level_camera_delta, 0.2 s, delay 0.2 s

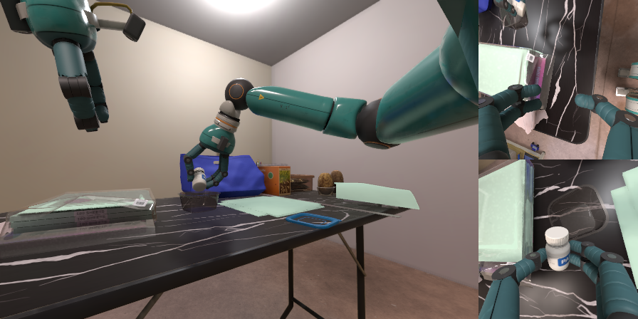R -102 32 519, -44 86 24, 84 30 46, 29, tips 0 -23 145, 12 23 146, -12 23 146. L -188 -51 254, 2 91 41, 54 33 -77, 46, tips 0 32 130, 12 -31 131, -12 -31 131. Camera 128, 0 -4 100, 100 0 0

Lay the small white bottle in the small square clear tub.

R491492556475539473485t500512496i500491497m500491497 L500500500500500500501t500501501i500500500m500500500
